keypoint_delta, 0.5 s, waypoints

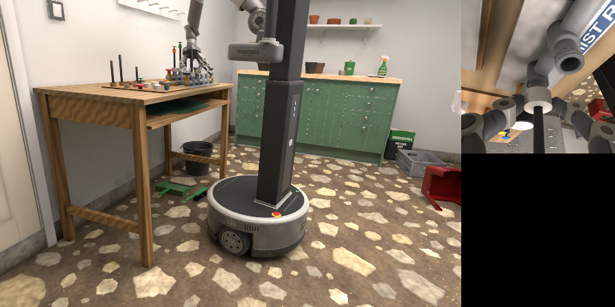R -229 72 1711, 7 86 -50, 100 -5 6, 31, tips 0 -29 175, 30 116 164, 0 26 178, -30 116 164. Base. Camera 999, 1 32 95, 100 -5 0

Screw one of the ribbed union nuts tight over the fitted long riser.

R553499483428500560375501501t500515496i500492506m500477492r500485509 B500500500
